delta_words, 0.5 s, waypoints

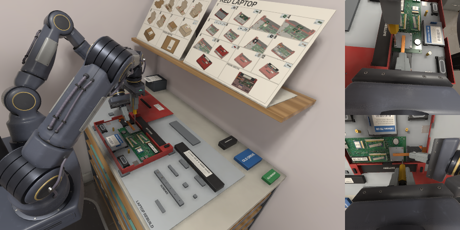R -135 476 768, 0 100 0, -64 0 77, 16. L -176 571 789, 42 70 -58, -81 0 -59, 0. Base. Camera 620, 5 55 83, 100 -10 0

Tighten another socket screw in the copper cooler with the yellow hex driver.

R right 1 down 6 near 1 ccw 32 close 16 L down 3 tipaway 0 B500500500
